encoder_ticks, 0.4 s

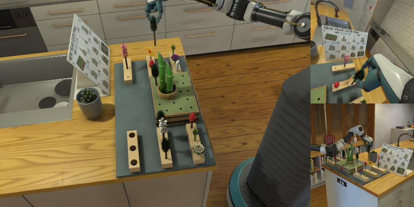R joints 31 78 77 51 -82 50, 409 -729 335, 23 10 -97, 45 -90 1, 21, tips 15 22 124, 15 71 125, 7 45 63, -10 43 56, -22 42 51. Torso joints 448. Base. Camera 994 333 1054, -31 -60 -74, -85 52 -6
2399,2937,2924,2634,1115,2622,21,15,22,124,15,71,125,7,45,63,-10,43,56,-22,42,51,448,0,0,2048

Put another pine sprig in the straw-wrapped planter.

2327,2922,3129,2612,1046,2820,5,16,37,121,16,57,122,7,44,63,-10,43,56,-21,41,51,449,0,0,2048
